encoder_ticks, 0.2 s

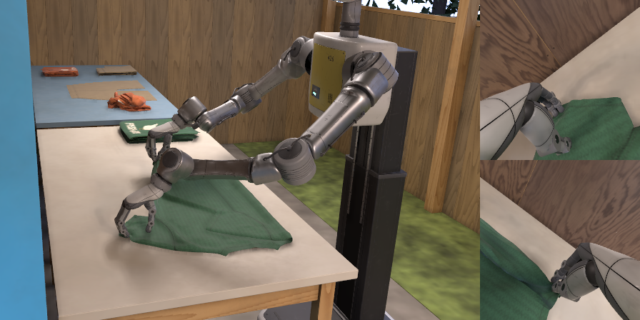R joints 18 51 -40 110 10 -57 58, 637 -316 73, 20 0 -98, 98 0 20, 0, tips 17 43 134, 25 54 136, 5 53 136, -11 51 132. L joints 49 27 -59 68 24 -55 59, 790 157 18, 2 0 -100, -100 -1 -2, 50, tips 13 -18 134, 25 -84 136, 6 -84 136, -11 -84 131. Torso joints 788. Base. Camera 1047 1655 749, -34 -89 -32, -94 34 5
2255,2628,1593,3305,2165,1397,2712,0,17,43,134,25,54,136,5,53,136,-11,51,132,2601,2357,1381,2824,2320,1421,2716,50,13,-18,134,25,-84,136,6,-84,136,-11,-84,131,788,0,0,2048

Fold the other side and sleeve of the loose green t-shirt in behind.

2255,2628,1593,3304,2165,1398,2712,0,23,81,114,19,31,124,5,40,128,-11,52,132,2600,2353,1380,2814,2318,1428,2715,50,13,-17,134,25,-84,136,7,-84,135,-11,-84,131,787,0,0,2048
